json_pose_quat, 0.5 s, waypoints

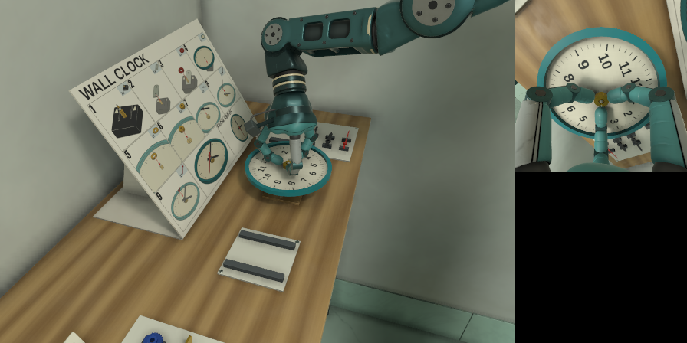R 397 370 910, 0 1 -100, 100 -8 0, 22, tips 0 -19 137, 16 9 137, -17 10 137. Base. Camera -207 576 1354, 79 -19 -58, -24 -97 -2
{"arm": {"position": [0.397, 0.370, 0.910], "rotation": [0.002, -0.734, -0.679, -0.002], "gripper": 0.022, "thumb": [0.000, -0.019, 0.137], "index": [0.016, 0.009, 0.137], "middle": [-0.017, 0.010, 0.137]}, "base": [0.000, 0.000, 0.000]}

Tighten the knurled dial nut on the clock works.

{"arm": {"position": [0.395, 0.368, 0.908], "rotation": [0.000, -0.932, -0.363, 0.002], "thumb": [0.000, -0.019, 0.136], "middle": [-0.017, 0.009, 0.137]}}
